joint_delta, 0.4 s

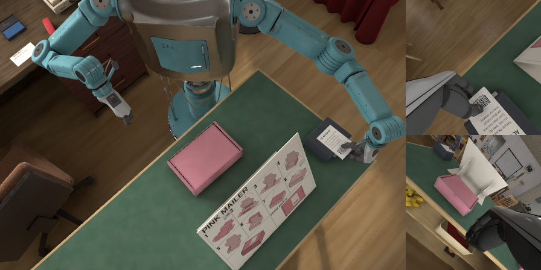R joints 54 53 -43 137 63 -81 18, 399 -158 975, 4 -6 -100, 65 76 -2, 0, tips 14 41 123, 21 51 125, 4 49 124. L joints 42 67 -19 54 65 -93 26, 390 622 879, -38 -48 -79, -48 -62 62, 11, tips 15 -33 125, 21 -60 126, 4 -59 125. Torso joints 289. Base. Camera 810 263 1949, -36 -14 -92, -15 98 -9

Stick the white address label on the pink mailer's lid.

R500501500501500501500500t501502499i500497499m500500500 L498501501502501500501495t500501499i500503500m500506500 B500500500
